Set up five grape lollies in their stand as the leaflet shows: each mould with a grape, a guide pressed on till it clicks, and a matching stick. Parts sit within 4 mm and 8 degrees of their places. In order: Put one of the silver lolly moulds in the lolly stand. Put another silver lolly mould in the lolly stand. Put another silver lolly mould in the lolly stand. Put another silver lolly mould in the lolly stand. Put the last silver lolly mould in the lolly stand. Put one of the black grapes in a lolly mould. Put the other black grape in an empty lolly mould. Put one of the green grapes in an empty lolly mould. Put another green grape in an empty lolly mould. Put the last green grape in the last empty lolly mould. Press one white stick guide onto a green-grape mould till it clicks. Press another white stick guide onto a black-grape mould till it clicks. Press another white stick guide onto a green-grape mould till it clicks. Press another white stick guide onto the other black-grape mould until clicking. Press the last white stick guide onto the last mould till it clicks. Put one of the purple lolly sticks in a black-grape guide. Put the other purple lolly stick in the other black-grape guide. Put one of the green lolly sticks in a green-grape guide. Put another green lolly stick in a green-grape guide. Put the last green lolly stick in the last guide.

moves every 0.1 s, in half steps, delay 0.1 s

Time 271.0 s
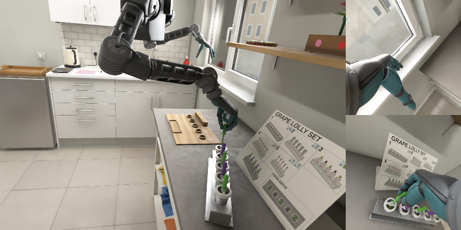C521 R558586452502600501591499458004t515536624i524554626m506555625r490542556e450520433 L564539671500600500401500517096t515512623i521394624m504394625r487393622e455518682

R502508496
R502510499
R500510500
hold
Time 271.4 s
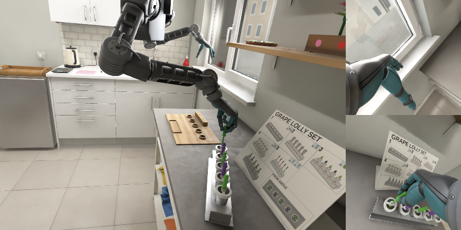C521 R559588452502600501591499458004t515536624i524554626m506555625r490542556e450521434 L564539671500600500401500517096t515512623i521394624m504394625r487393622e455518682

R498502501t500509497i498494498r500501500
hold
hold
hold
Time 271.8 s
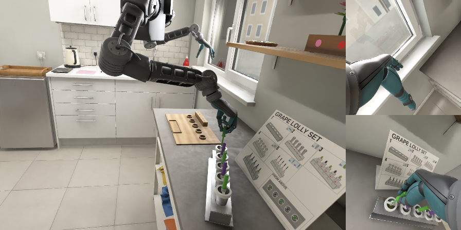C521 R558589452502600501591499458004t514536624i524553626m506555625r490543556e450521434 L564539671500600500401500517096t515512623i521394624m504394625r487393622e455518682

R500516500
R503534500
R501548502
R500550500
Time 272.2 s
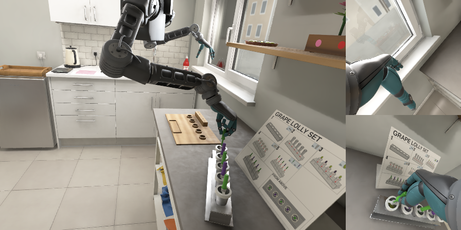C521 R559595452501600501591499458004t514536624i524553626m506555625r490543556e451524436 L564539671500600500401500517096t515512623i521394624m504394625r487393622e455518682

R500540500
R500524500
R502510499
hold
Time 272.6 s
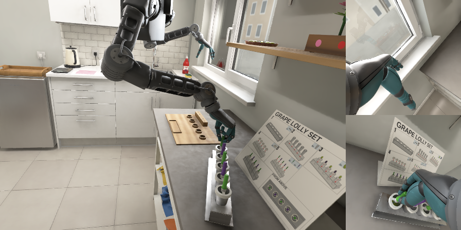C521 R559601452502600501591499458004t514536624i524553626m506555625r490543556e451527439 L564539671500600500401500517096t515512623i521394624m504394625r487393622e455518682

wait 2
Rt500505499i499497499m500498499
R500500500t500501500i500500501m500499500
Rt500498500i500502500m500502500
R500500500t500496500i500504500m500504500
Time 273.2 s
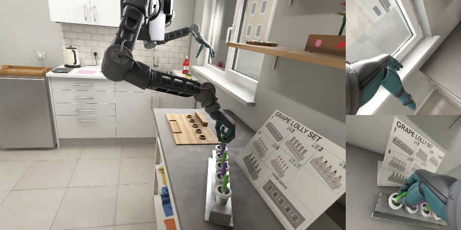C521 R559601452502600501591499458005t514535625i524554626m506556625r490543556e451527439 L564539671500600500401500517096t515512623i521394624m504394625r487393622e455518682

R500498500t500490500i500514499m500511500r500499502
R500494500t501485499i500521498m500515500r500498506
R498480501t501491500i500515498m500511500r500497507e501486487
R493466500t501497500r500498506
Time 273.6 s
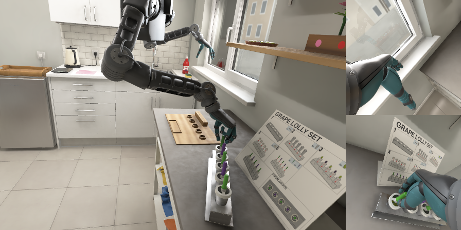C521 R559600452502600501591499458032t515522624i524569626m506569625r490541560e451526438 L564539671500600500401500517096t515512623i521394624m504394625r487393622e455518682

R477448502498500501500i500501500r500500504
R456438507i500499500r500500503
R433440513500500503500m501500500
R417446514r500500501
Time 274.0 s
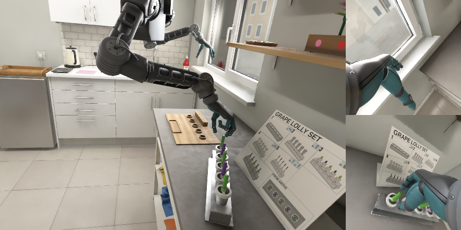C521 R554590453501600500591499458035t515522624i524572625m506572625r490540565e447519433 L564539671500600500401500517096t515512623i521394624m504394625r487393622e455518682

R415454515
R424460517500500503500
R443470513
R461480508498500501500e473466497
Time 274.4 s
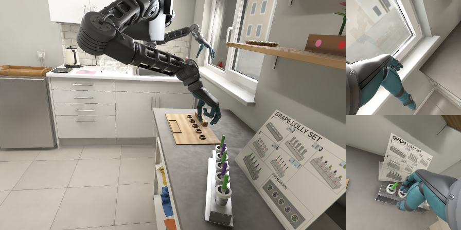C521 R537580456500600500591500458034t515522624i524571625m507572625r490540566e437502427 L564539671500600500401500517096t515512623i521394624m504394625r487393622e455518682

R480490502
hold
hold
hold
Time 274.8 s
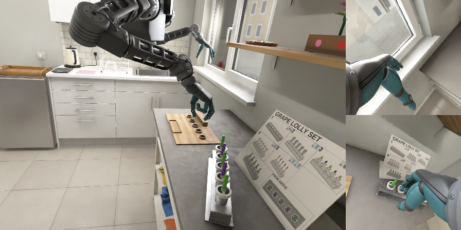C521 R532577457500600499591500458034t515522624i524571625m507572625r490540566e433498427 L564539671500600500401500517096t515512623i521394624m504394625r487393622e455518682

hold
hold
hold
hold
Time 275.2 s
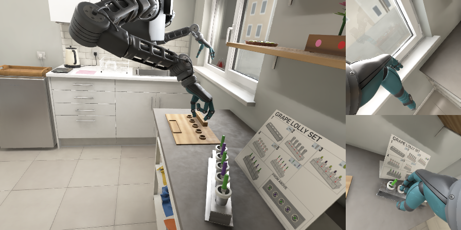C521 R532577457500600499591500458034t515522624i524571625m507572625r490540566e433498427 L564539671500600500401500517096t515512623i521394624m504394625r487393622e455518682

hold
hold
hold
hold
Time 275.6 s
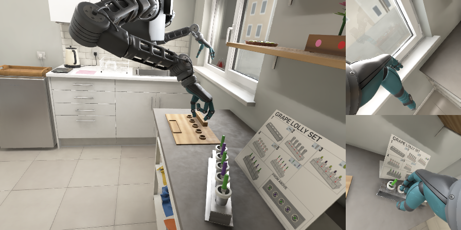C521 R532577457500600499591500458034t515522624i524571625m507572625r490540566e433498427 L564539671500600500401500517096t515512623i521394624m504394625r487393622e455518682

done
